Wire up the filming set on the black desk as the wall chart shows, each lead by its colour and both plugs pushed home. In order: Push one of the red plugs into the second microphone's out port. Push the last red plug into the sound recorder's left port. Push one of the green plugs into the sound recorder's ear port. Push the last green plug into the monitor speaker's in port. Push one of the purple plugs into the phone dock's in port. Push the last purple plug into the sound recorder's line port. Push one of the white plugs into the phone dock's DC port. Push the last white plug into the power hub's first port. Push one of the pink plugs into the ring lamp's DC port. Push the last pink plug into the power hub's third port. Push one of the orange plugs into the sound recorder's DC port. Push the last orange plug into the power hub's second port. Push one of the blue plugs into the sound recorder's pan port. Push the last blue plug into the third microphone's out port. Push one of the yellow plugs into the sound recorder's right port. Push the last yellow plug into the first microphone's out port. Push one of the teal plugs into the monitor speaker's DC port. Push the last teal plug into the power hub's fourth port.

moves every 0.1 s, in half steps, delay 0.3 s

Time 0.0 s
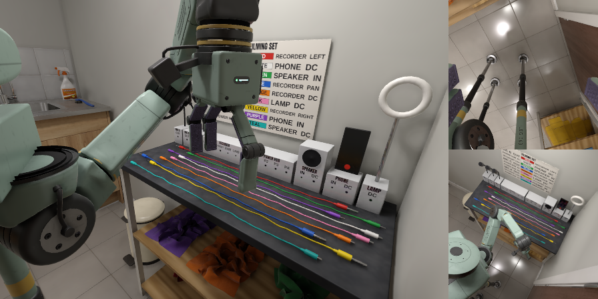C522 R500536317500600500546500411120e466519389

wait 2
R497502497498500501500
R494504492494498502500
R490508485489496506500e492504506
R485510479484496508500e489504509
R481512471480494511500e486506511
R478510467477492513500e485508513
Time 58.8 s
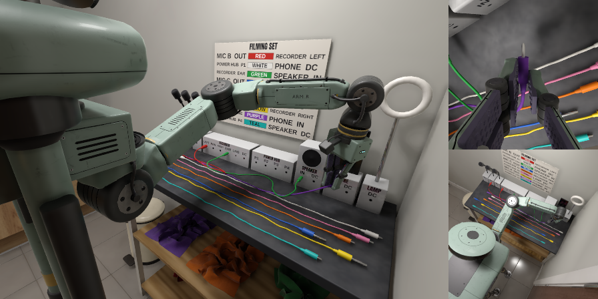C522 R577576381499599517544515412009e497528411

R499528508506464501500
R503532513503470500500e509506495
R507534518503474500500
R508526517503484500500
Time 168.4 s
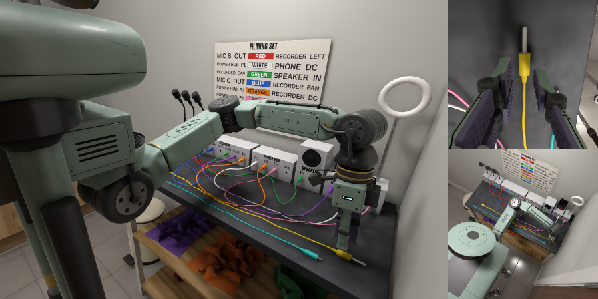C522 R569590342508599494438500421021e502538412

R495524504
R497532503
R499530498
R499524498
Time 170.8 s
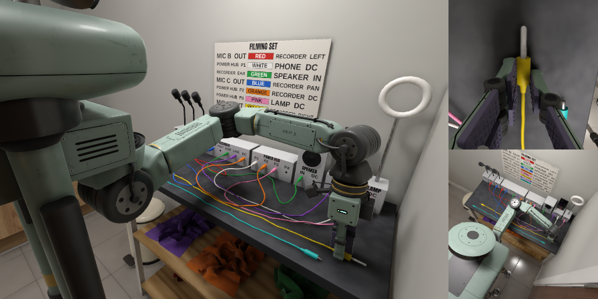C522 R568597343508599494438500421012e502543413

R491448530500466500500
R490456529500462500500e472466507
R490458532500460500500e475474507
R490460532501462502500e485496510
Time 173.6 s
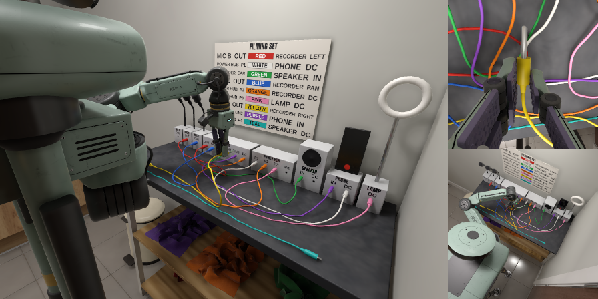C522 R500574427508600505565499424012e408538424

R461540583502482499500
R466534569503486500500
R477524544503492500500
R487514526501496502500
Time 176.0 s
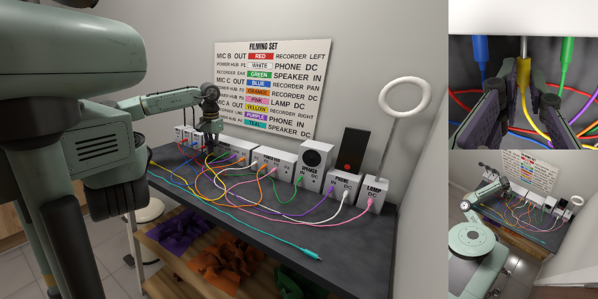C522 R490589463506600508579500439012e404547425

R520502525
R516502520
hold
R503500503
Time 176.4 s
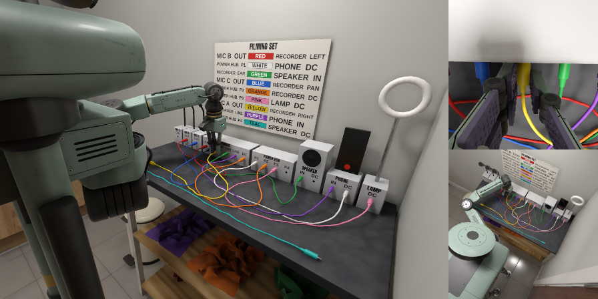C522 R493589466505600507579500439012e408546426

R499500498
R497500497
hold
hold
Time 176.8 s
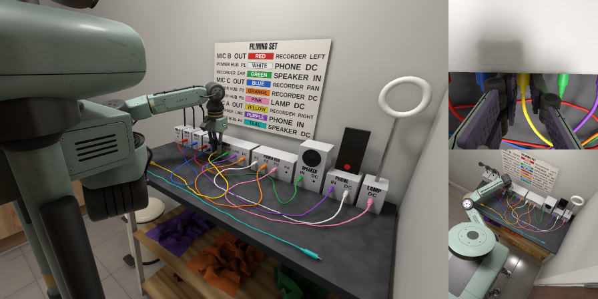C522 R494589467505600507579500439012e410546427

R499500498500500500510
R499500498500500500509
hold
hold
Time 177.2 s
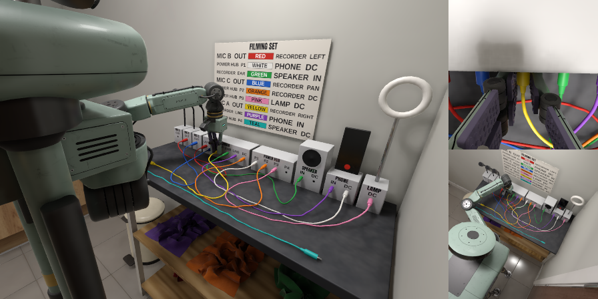C522 R494589467506599508580500439013e409547427

R497490497
R490476490500498500500
R470464488500492500500
R446458490500480500500e460474473
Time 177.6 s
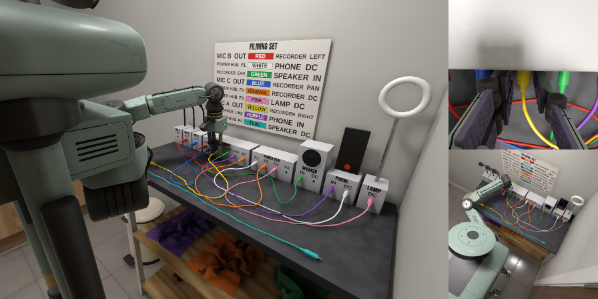C522 R493589467506599508580500439022e409547427

R432462493500470500500e452472467
R432472493500464500500e451478465
R444486491498464501500
R451494491498464501500
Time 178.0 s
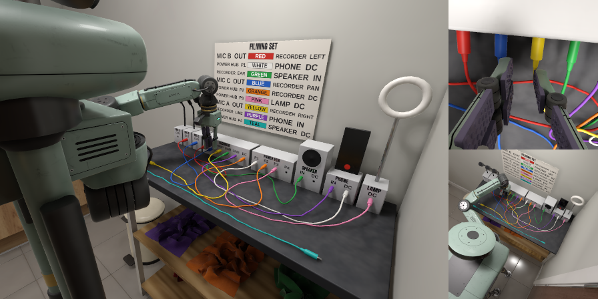C522 R488583465506599509583500445022e404544423

R458500490498464501500
R461502490500462500500
R463502489500462500500e474488475
R463502489500464500500e474488475
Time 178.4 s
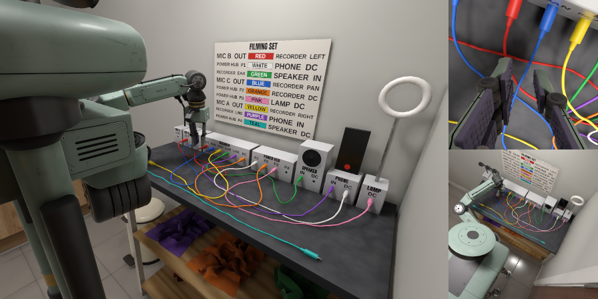C522 R475579463503599510595500468022e395540417

R463502489498462501500e476490476
R461502490498462501500e476492476
R463504489500464500500e477492475
R463504489500464500500e477492475
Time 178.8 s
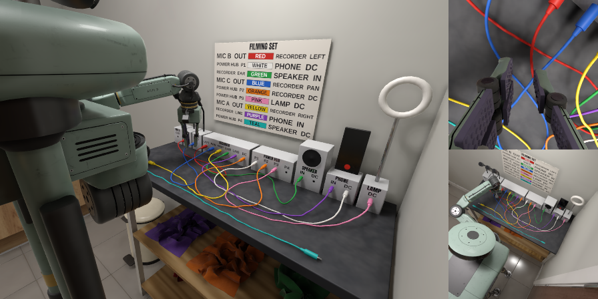C522 R466579461500599511600500498022e390538412

R463502489500464500500e480492475
R463502489499462498500e480494475
R463502489499462498500e481492474
R463502489498462501500
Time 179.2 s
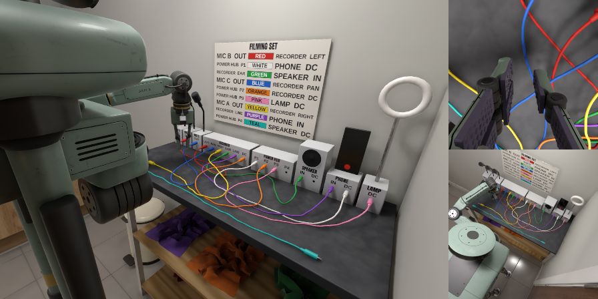C522 R458580458497599510597500525022e385537407

R463504489498464501500
R463504489500464500500
R454510488500464500500
R443520484500462500500
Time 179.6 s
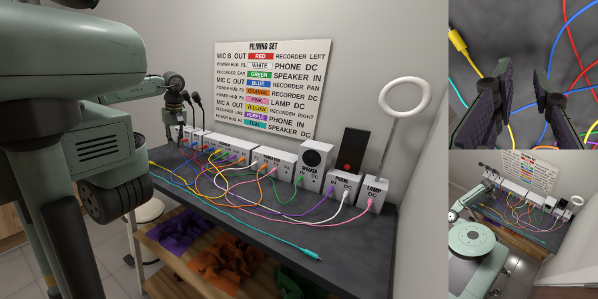C522 R450580456495599509586500551022e380535401

R438532483500468500500e466506455
R438540483500474500500
R450534486498484501500
R470522491498490501500
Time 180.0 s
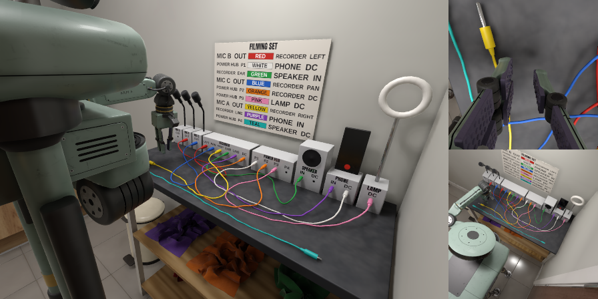C522 R440583453493599507570500572022e375536395

R486510496
R494504499
hold
hold
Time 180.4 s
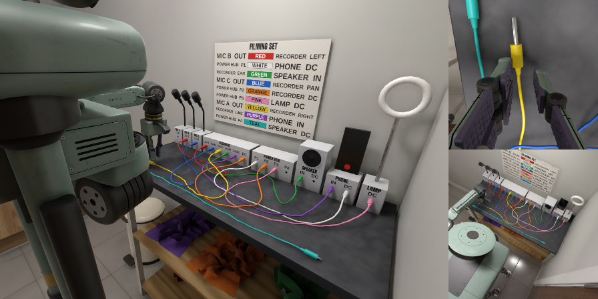C522 R431589451492599506562500579022e370538387

hold
R496508498500494500500
R490518498500490500500
R490528500500490500500
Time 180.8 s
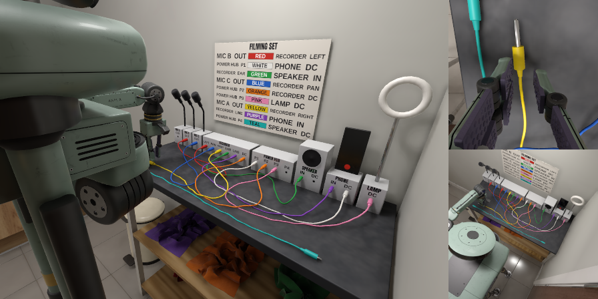C522 R431590451492599506562500579022e369538387

R493530501
R497528500500498500500
R498522501
hold
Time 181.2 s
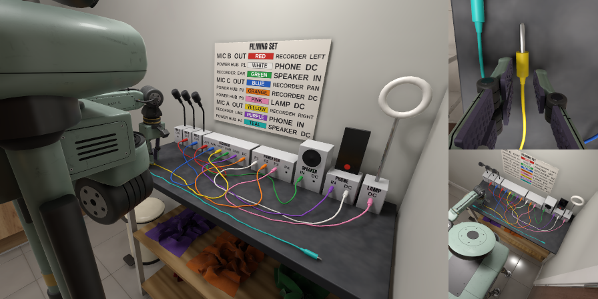C522 R429594451491599506557500582022e369540386

hold
R500502500500500500478
hold
hold
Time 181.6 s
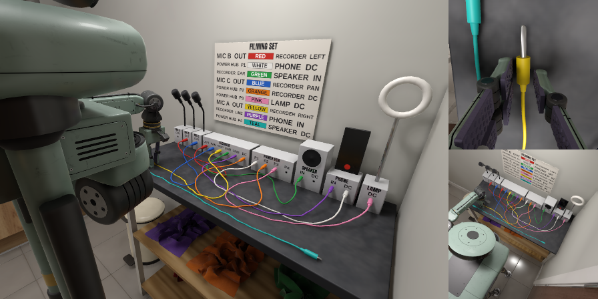C522 R429597451491599505557500582022e368542386

hold
hold
hold
hold
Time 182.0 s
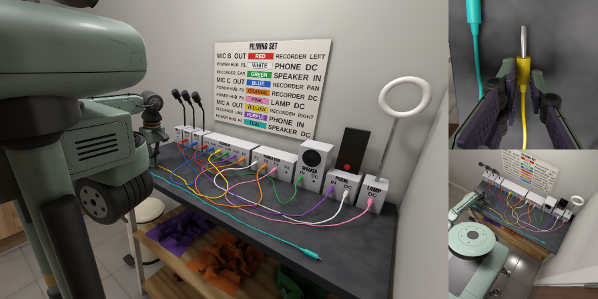C522 R429597451491599505557501582013e368542386

hold
hold
hold
R502482499e502486496
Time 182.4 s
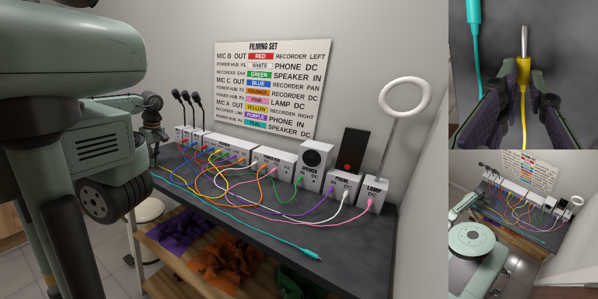C522 R429597451491599505557501582012e368542386

R503464500502502499500e503480495
R501448507500514497500e505480496
R500444516501526494500
R498448523501534492500
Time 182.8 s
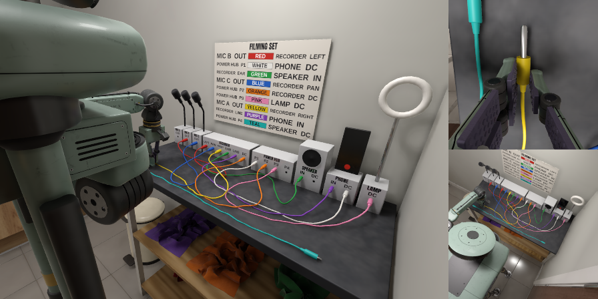C522 R429595451491599506557500582012e368541386

R497456525501536492500
R497460525502538493500
R497462525502538493500
R497462525501538492500
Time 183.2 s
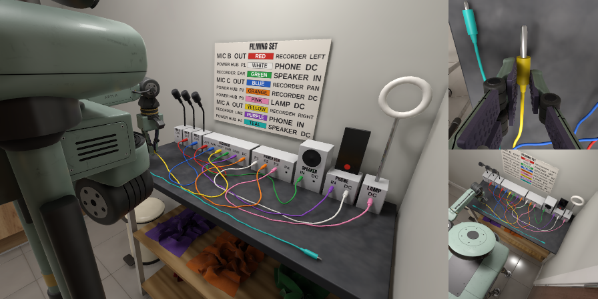C522 R429584454498600507572497570012e369539386

R496462527501536492500e507504515
R498464530502538493500e509502518
R498472530502538493500e512502521
R501484533501536492500e513490516
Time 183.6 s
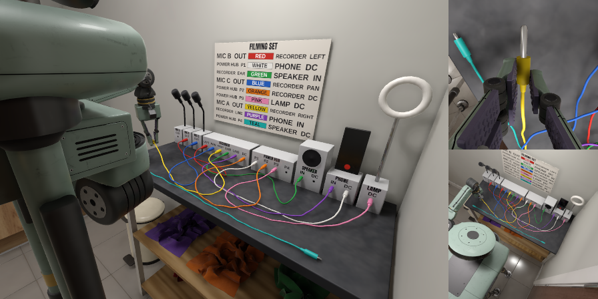C522 R428576459506600508587491548012e369541388

R502494537501538492500e513486513
R501504543502538493500
R502516547504538492500
R505524550504536492500
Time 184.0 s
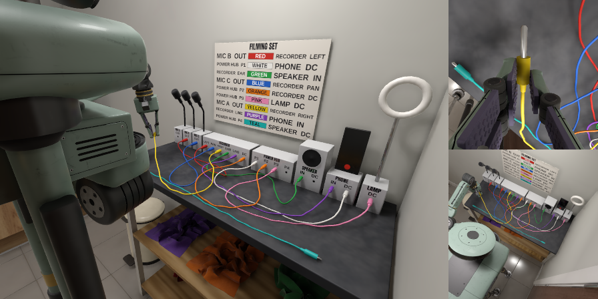C522 R428571465512599506596486526012e371541392

R505526550502536493500
R506524549502538493500
R505526547502538493500e527520537
R503526549501536492500e533518540
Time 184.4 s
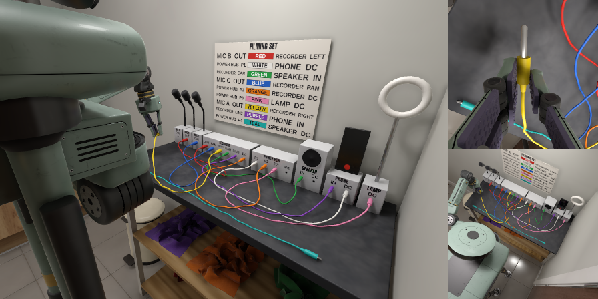C522 R429574476521598502598480495012e375544399

R505526550502536490500e536514541
R506526552504538492500e541516541
R503528552503536495500
R499534552503532495500
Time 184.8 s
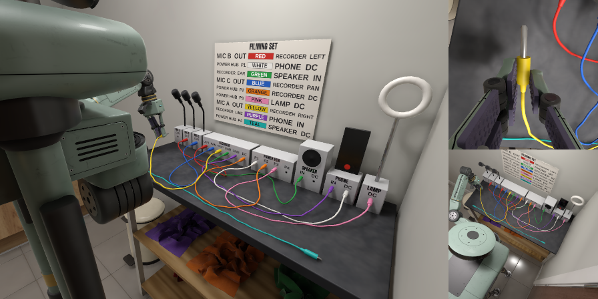C522 R430579486527596496591474469012e382549408

R494538553502526496500
R493530539502516496500
R496518521502508499500
R496508508
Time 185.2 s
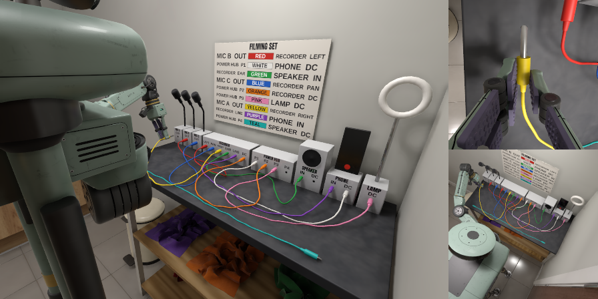C522 R430586497530595490579469447012e391553417

hold
hold
R500498500
R503498503
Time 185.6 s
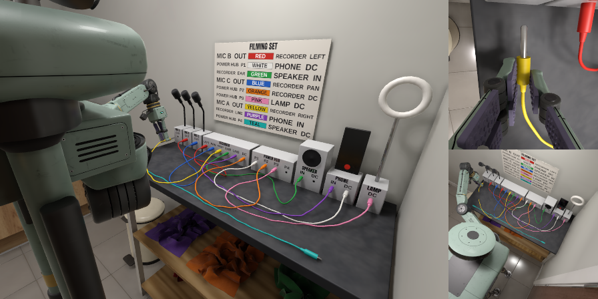C522 R429589501531595489576469442012e397554422

R511498514
R520498525
R519500523
R514500517
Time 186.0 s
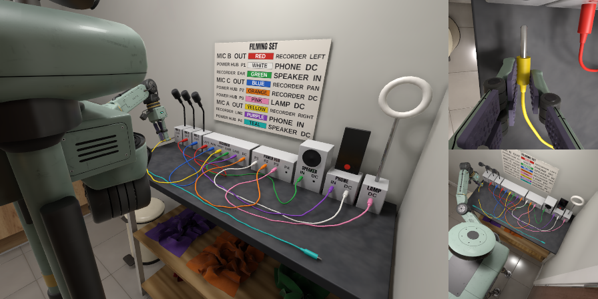C522 R429589502531595489576469443012e398554422

R513500516
R515500519
R518500522
R519500523
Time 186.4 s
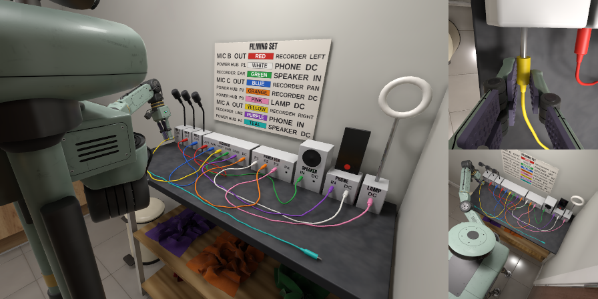C522 R433589506531595489576469443012e405553426

R519500526
R520500525
R519500523
hold
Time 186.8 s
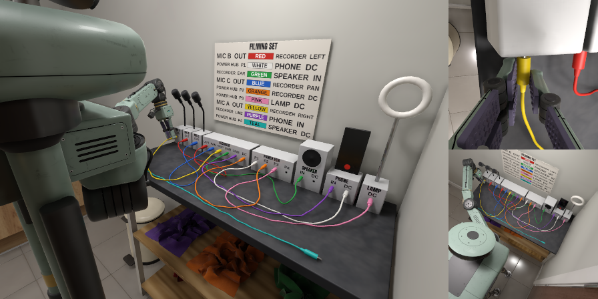C522 R435589510530595488576468443012e412552429

R503500503
R499500498
R497500497
hold
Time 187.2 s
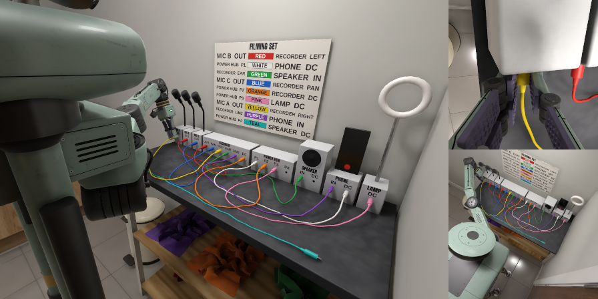C522 R437589512530595487576468443012e419551431

hold
R499500498500500500510
R499498498500500500509
hold
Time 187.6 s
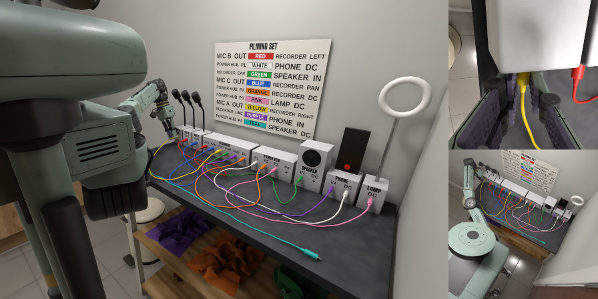C522 R437589512530595489576469443012e415552430

R499500498
R499498498
R492486493500502500500
R489470486500504500500e484480490
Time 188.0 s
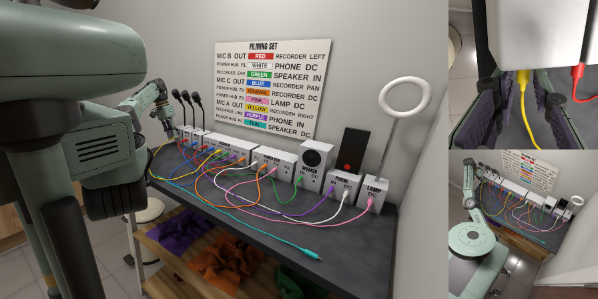C522 R437589511530595489576469443021e415551430

R499462460503512500500
R518460434506522501497
R535466415506528501500e417496454
R545474407504530499500e428484453
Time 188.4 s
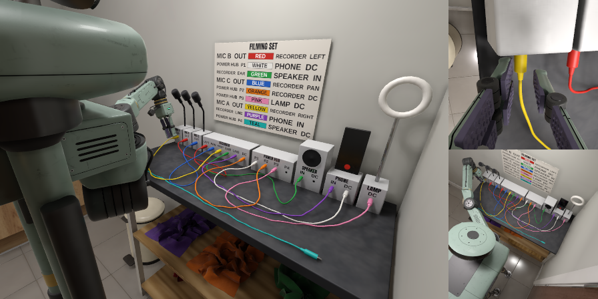C522 R436585509530595489575469441021e413550429

R556486404504528499500e440488458
R563494406502526499500e458502470
R567498408502526499500e468506477
R565502409502524499500e475508482
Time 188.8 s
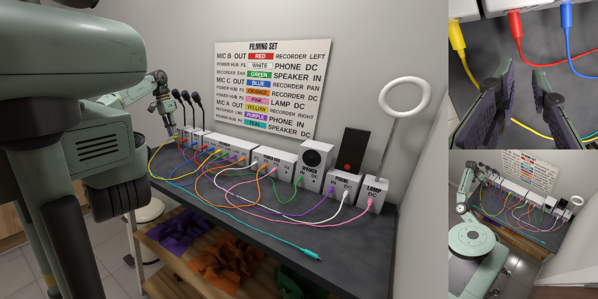C522 R442579494527596489564474428018e396548420

R565502409504524499500e479508484
R568500409504524499500e487508490
R568500409503524500500e493504495
R566500410502524499500
